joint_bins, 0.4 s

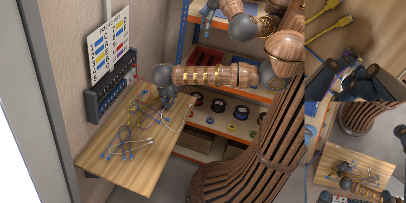R joints -73 103 58 137 -131 -112 -138, 355 -166 592, -19 15 -97, 43 90 5, 195, tips 0 -110 179, 109 0 179, 0 109 179, -109 0 179. L joints 7 78 -119 88 -103 60 -23, 574 -96 41, 0 -1 -100, -35 -94 1, 0, tips 0 -21 146, 14 1 182, 0 24 105, -14 2 182. Torso joints 491. Base. Camera 266 1226 1254, 22 -72 -66, -94 -34 5

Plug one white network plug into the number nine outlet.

128 128 128 128 128 128 128 255 128 128 128 128 128 128 128 128 128 128 128 128 127 126 128 125 128 127 127 0 128 128 128 128 128 128 128 128 128 128 128 128 128 128 128 128
